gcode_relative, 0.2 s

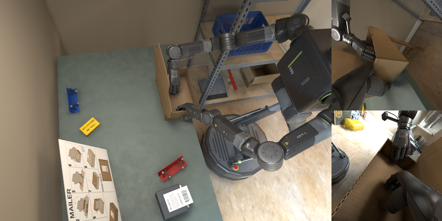R 555 -199 817, 0 0 -100, 2 100 0, 38, tips 14 21 124, 21 73 125, 4 74 125, -13 75 122, -28 77 109. L 542 -10 823, 51 3 -86, -8 100 -1, 10, tips 13 -39 124, 21 -62 124, 4 -66 125, -12 -62 122, -28 -64 109. Base. Camera 820 513 1960, -15 -44 -88, -98 15 9

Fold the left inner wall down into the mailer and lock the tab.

T1 G91 G1 X1.2 Y-0.4 Z-0.9 A0.0 B0.0 C0.0 S38.8
T2 G91 G1 X0.2 Y0.4 Z10.7 A-0.4 B0.9 C0.1 S18.8
T2 M100 (thumb) -0.6 10.2 1.0
T2 M100 (index) 0.0 -1.2 1.0
T2 M100 (ring) 0.0 -2.0 0.0
T2 M100 (little) 0.8 -1.2 0.0
M100 (base) 0.0 -0.1 -0.1
